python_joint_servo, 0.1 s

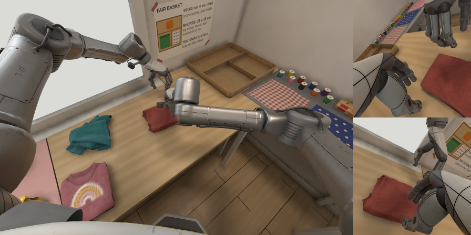R joints 60 23 -73 110 29 -78 73, 576 105 966, -1 5 -100, 90 43 1, 42, tips 14 22 134, 25 80 136, 7 80 136, -11 80 132. L joints 85 44 -120 55 -10 51 85, 729 187 958, -4 2 -100, -13 99 2, 42, tips 14 -22 134, 25 -80 135, 6 -80 135, -11 -80 131. Torso joints 799. Base. Head 9 52. Camera 132 13 1491, 61 9 -79, 15 -99 0
right.servo_j([1.050, 0.407, -1.280, 1.922, 0.501, -1.367, 1.267])
right.gripper.move(0.042)
right.move_thumb(0.014, 0.022, 0.134)
right.move_index(0.025, 0.080, 0.136)
right.move_middle(0.007, 0.080, 0.136)
right.move_ring(-0.011, 0.080, 0.132)
left.servo_j([1.481, 0.772, -2.100, 0.962, -0.172, 0.892, 1.485])
left.gripper.move(0.042)
left.move_thumb(0.014, -0.022, 0.134)
left.move_index(0.025, -0.080, 0.135)
left.move_middle(0.006, -0.080, 0.135)
left.move_ring(-0.011, -0.080, 0.131)
torso.move(0.799)
base.move(0.000, 0.000, 0.000)
head.move(0.150, 0.900)

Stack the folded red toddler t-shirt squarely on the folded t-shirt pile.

right.servo_j([1.033, 0.386, -1.265, 1.901, 0.479, -1.456, 1.360])
right.move_index(0.025, 0.079, 0.136)
right.move_middle(0.007, 0.079, 0.136)
left.servo_j([1.480, 0.753, -2.106, 0.961, -0.170, 0.860, 1.523])
